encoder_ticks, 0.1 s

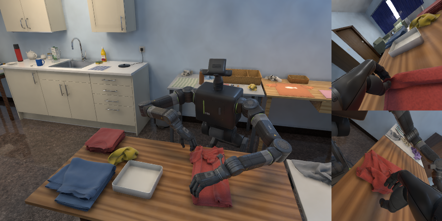R joints 87 36 -74 111 103 -70 -33, 394 -23 80, 0 -1 -100, -26 97 0, 37, tips 15 21 124, 21 73 125, 4 73 125, -13 74 121, -28 76 109. L joints 73 46 -63 81 94 -38 -27, 656 175 48, 26 -27 -93, -63 67 -38, 0, tips 15 -42 123, 20 -57 125, 4 -56 125, -13 -51 122, -27 -53 109. Torso joints 181. Base. Camera 1368 534 843, -73 -54 -42, -59 81 -2
3042,2454,1201,3311,3224,1251,1669,37,15,21,124,21,73,125,4,73,125,-13,74,121,-28,76,109,2883,2569,1330,2974,3113,1610,1746,0,15,-42,123,20,-57,125,4,-56,125,-13,-51,122,-27,-53,109,181,0,0,2048

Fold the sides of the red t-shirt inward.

3020,2456,1204,3307,3230,1259,1627,37,15,21,124,21,72,125,4,73,125,-13,73,121,-28,75,109,2884,2569,1330,2974,3113,1610,1746,0,17,-57,116,20,-46,121,5,-50,122,-13,-51,122,-27,-53,109,181,0,0,2048
